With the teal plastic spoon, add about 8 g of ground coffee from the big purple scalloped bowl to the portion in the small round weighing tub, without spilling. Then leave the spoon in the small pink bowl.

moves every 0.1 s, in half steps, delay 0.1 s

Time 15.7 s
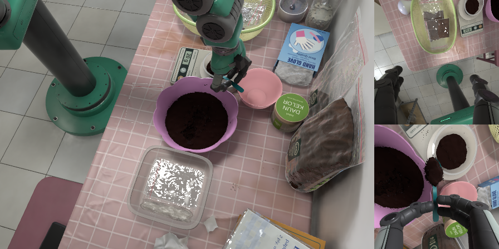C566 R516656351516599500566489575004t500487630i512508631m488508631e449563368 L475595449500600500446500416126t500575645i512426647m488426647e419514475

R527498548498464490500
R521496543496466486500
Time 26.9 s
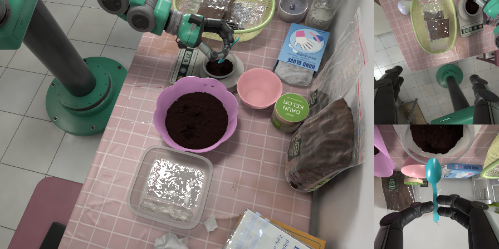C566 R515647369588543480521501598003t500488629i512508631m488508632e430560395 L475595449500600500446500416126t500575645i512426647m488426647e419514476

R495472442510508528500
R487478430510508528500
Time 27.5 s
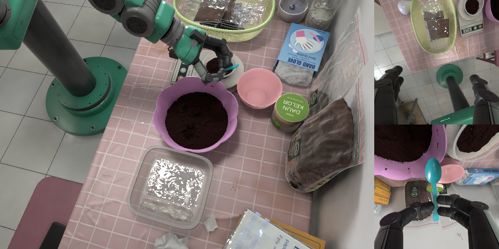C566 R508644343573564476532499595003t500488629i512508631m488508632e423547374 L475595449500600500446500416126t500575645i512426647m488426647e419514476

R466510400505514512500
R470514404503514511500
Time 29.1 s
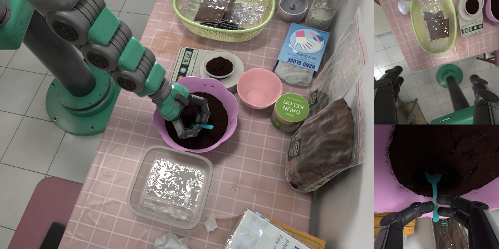C566 R493669323557578475543498590003t500488629i512508631m488508631e424560355 L475595449500600500446500416126t500575645i512426647m488426647e419514476

R492486506505500507500
R493480505503500505500
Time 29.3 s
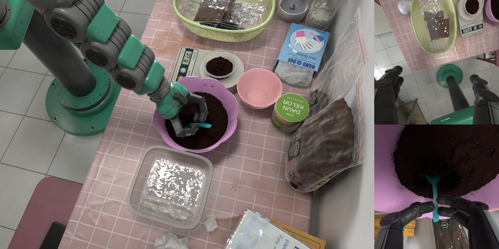C566 R492667324555580476543497590003t500488629i512508631m488508631e423558355 L475595449500600500446500416126t500575645i512426647m488426647e419514476

R496476502503500505500
R501472501505500507500
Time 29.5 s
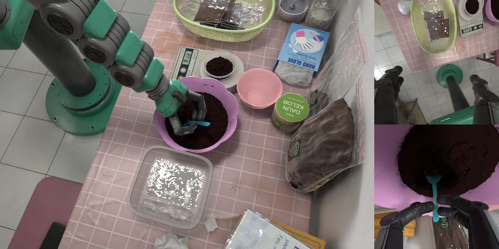C566 R491665324554581477543497590003t500488629i512508631m488508631e422555355 L475595449500600500446500416126t500575645i512426647m488426647e419514476

R506470502508500512500
R510466504510500519500
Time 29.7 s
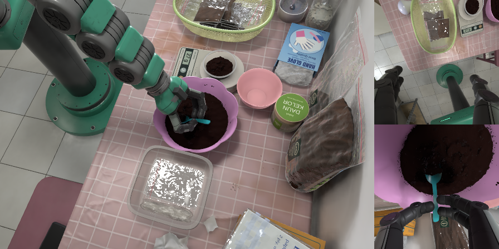C566 R492661325551584479543497590003t500488629i512508631m488508631e421553354 L475595449500600500446500416126t500575645i512426647m488426647e419514476

R513466506513500525500e517478502
R516470512514500529500
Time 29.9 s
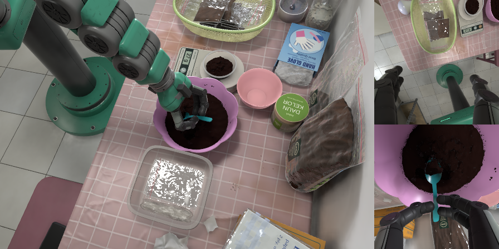C566 R493658325543589483543496590003t500488629i512508631m488508631e422550353 L475595449500600500446500416126t500575645i512426647m488426647e419514475

R524474524514498526500
R533480538510494519500
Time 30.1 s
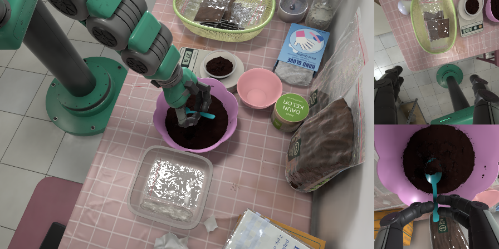C566 R495655328534593488543496590003t500488629i512508631m488508631e426550355 L475595449500600500446500416126t500575645i512426647m488426647e419514476

R544488553505492510500
R549498562502490504500
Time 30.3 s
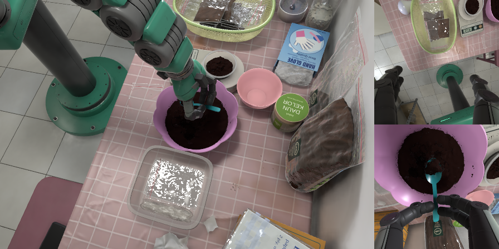C566 R499654333531595491541495591003t500488629i512508631m488508631e430550358 L475595449500600500446500416126t500575645i512426647m488426647e419514475

R552502568501490501500
R552504571500490500500
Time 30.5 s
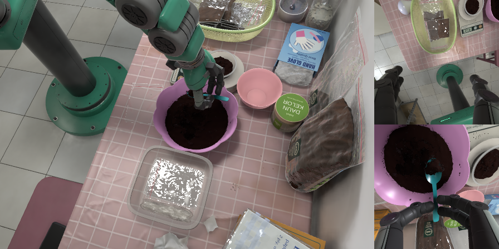C566 R505654340530595493537495593003t500488629i512508631m488508631e435552363 L475595449500600500446500416126t500575645i512426647m488426647e419514476

R555500570499490499500
R554498569499490499500
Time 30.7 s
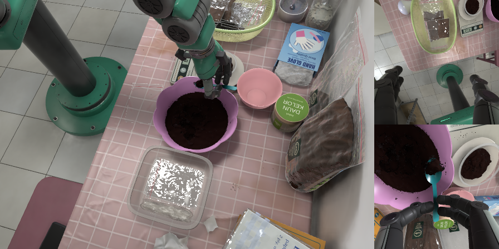C566 R511654348530595494534496594003t500488629i512508631m488508631e439553369 L475595449500600500446500416126t500575645i512426647m488426647e419514475

R551500569500490497500
R545502570500488494500
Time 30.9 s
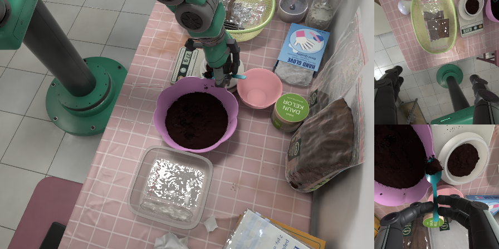C566 R516654355531595494530496595003t500488629i512508631m488508631e442555374 L475595449500600500446500416126t500575645i512426647m488426647e419514475

R538500563496488486500
R526498555493490478500
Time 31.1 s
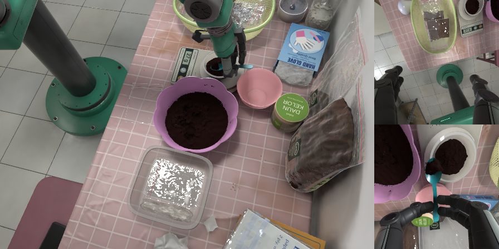C566 R521654362535593495526496597003t500488629i512508631m488508631e444555379 L475595449500600500446500416126t500575645i512426647m488426647e419514475

R511498545491492471500
R502492531491492465500
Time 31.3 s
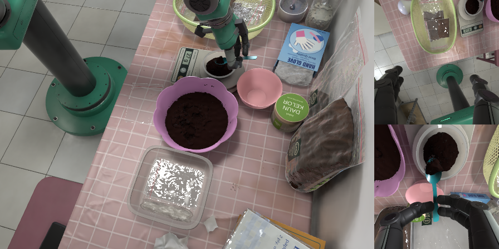C566 R523654367545589493522497597003t500488629i512508631m488508631e442554382 L475595449500600500446500416126t500575645i512426647m488426647e419514475

R493490520491494462500
R488492513491498462500
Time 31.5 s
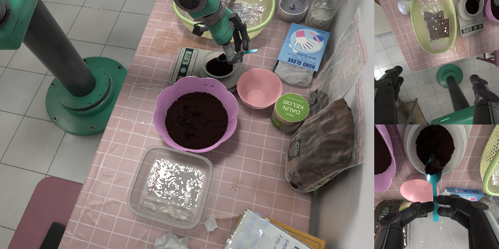C566 R523652370556582491520497598003t500488629i512508631m488508631e438552384 L475595449500600500446500416126t500575645i512426647m488426647e419514475

R482492508491500462500
R482492505491500462500
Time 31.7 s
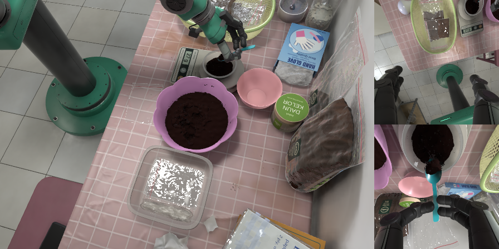C566 R521651371567573488519498598003t500488629i512508631m488508631e434552387 L475595449500600500446500416126t500575645i512426647m488426647e419514475

R480494504491500462500
R483494504489500461500
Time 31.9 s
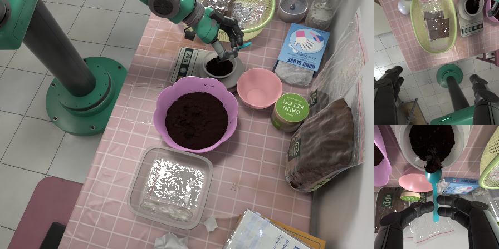C566 R519650371576563485519499598003t500488629i512508631m488508631e432554390 L475595449500600500446500416126t500575645i512426647m488426647e419514476

R483496504491500462500
R482498502491500465500
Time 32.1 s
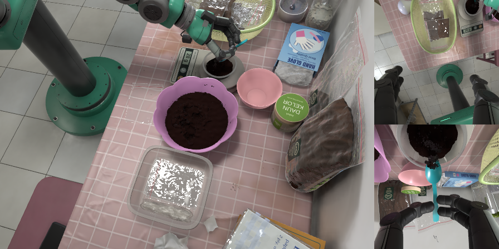C566 R517650372584551483519500598003t500488629i512508631m488508631e431558393 L475595449500600500446500416126t500575645i512426647m488426647e419514476

R486496504491500468500
R489502503493500478500e502538504
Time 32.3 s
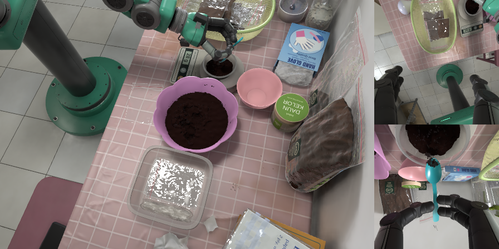C566 R516649372590541482519501598003t500488629i512508631m488508631e431562395 L475595449500600500446500416126t500575645i512426647m488426647e419514475

R495502503496500486500t500502499i500497497
hold
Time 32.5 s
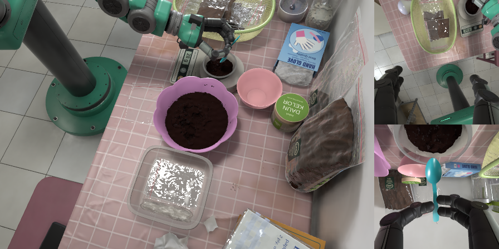C566 R515649372592535481519502598003t500488629i512508631m488508631e431565394 L475595449500600500446500416126t500575645i512426647m488426647e419514475

R499502501500500497500
hold
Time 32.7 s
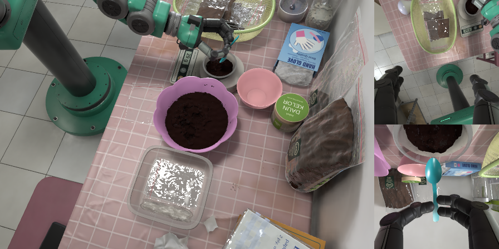C566 R515648372592534481519502598004t500488629i512508630m488508631e431565394 L475595449500600500446500416126t500575645i512426647m488426647e419514476

R500502500
hold
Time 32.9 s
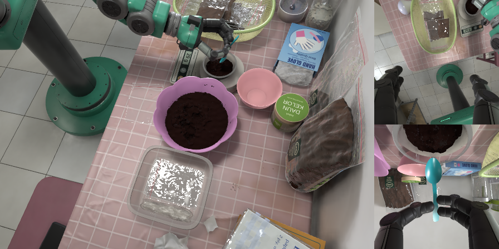C566 R515649372592534481519502598004t500488629i512508630m488508631e431565394 L475595449500600500446500416126t500575645i512426647m488426647e419514476

R501500499
R507498495502500507500
R516496491502500513500
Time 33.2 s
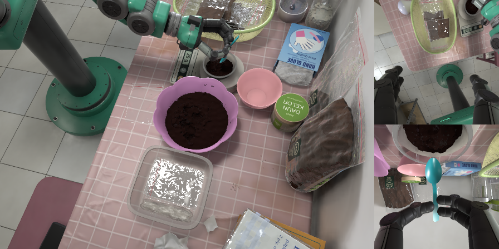C566 R515649372592535481519502598004t500488629i512508630m488508631e431564394 L475595449500600500446500416126t500575645i512426647m488426647e419514475

R532490483505500521500
R543488476507502528500
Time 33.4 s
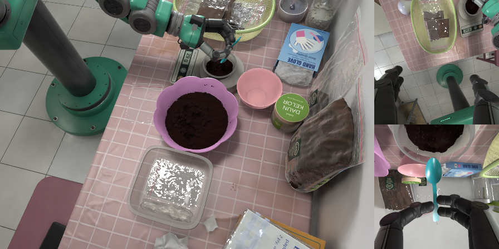C566 R517649371590540482519502598004t500487630i512508630m488508631e432561392 L475595449500600500446500416126t500575645i512426647m488426647e419514476

R549490469508504534500
R555496466509504535500
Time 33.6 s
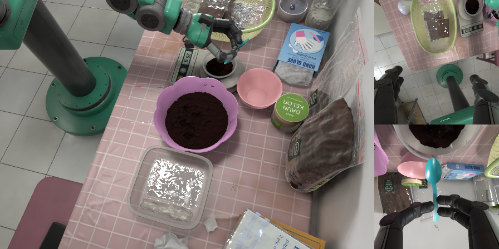C566 R522647368585550482520501598004t500487630i512508630m488508631e433557390 L475595449500600500446500416126t500575645i512426647m488426647e419514476

R557508460509506535500
R558518456506506532500
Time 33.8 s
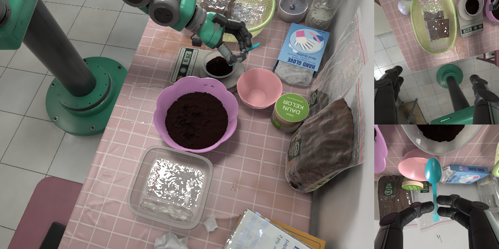C566 R528648364577561483522500598004t500487630i512508630m488508631e437556385 L475595449500600500446500416126t500575645i512426647m488426647e419514476

R557520460506506529500
R553522462506506527500
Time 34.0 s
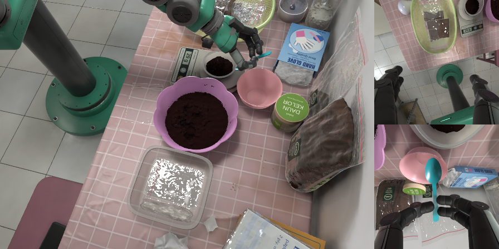C566 R534650359569570483524501597004t500487630i512508630m488508631e443559381 L475595449500600500446500416126t500575645i512426647m488426647e419514476

R550518465504506522500
R542518471502506518500
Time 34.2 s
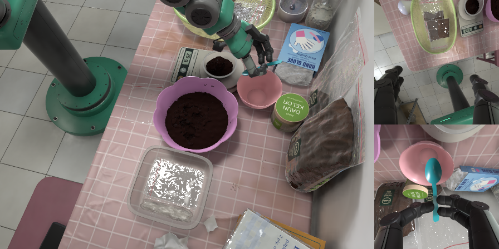C566 R540653355562577483526501597004t500487630i512508630m488508631e448564379 L475595449500600500446500416126t500575645i512426647m488426647e419514475

R530512478502504513500
R516510488502502507500i500498499
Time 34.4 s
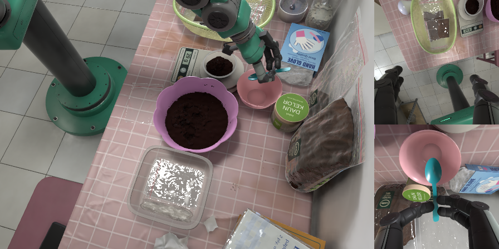C566 R544655352556581483527501596004t500487630i512508630m488508631e452568378 L475595449500600500446500416126t500575645i512426647m488426647e419514475

hold
hold
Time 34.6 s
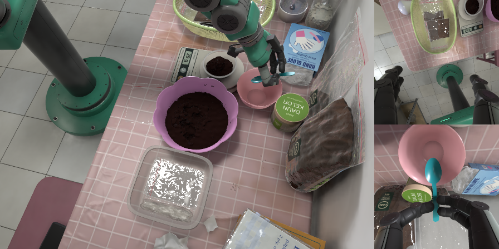C566 R545655351554582483528501596004t500487630i512508630m488508631e453569378 L475595449500600500446500416126t500575645i512426647m488426647e419514476

hold
hold
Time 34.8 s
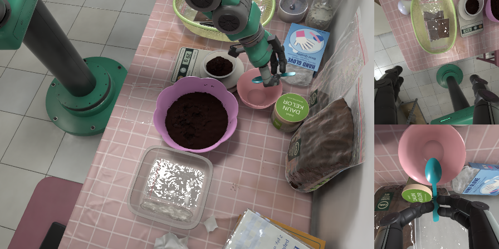C566 R545655351555582483528501596004t500487630i512508630m488508631e453569378 L475595449500600500446500416126t500575645i512426647m488426647e419514476

hold
R499512499501500501500
R497526500502500504500
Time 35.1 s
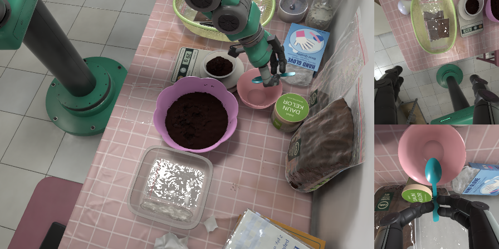C566 R545656351555582483528501596004t500487630i512508630m488508631e453570377 L475595449500600500446500416126t500575645i512426647m488426647e419514476

R496544502500500506500
R496554502502500507500
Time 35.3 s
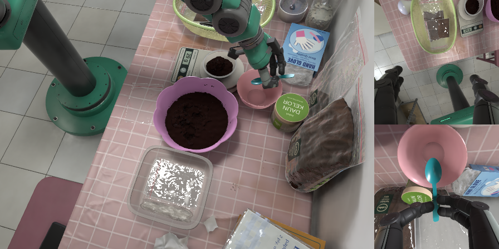C566 R545659351553583484528501596004t500487630i512508630m488508631e454573377 L475595449500600500446500416126t500575645i512426647m488426647e419514475

R494554500502500507500
R496546502502500504500
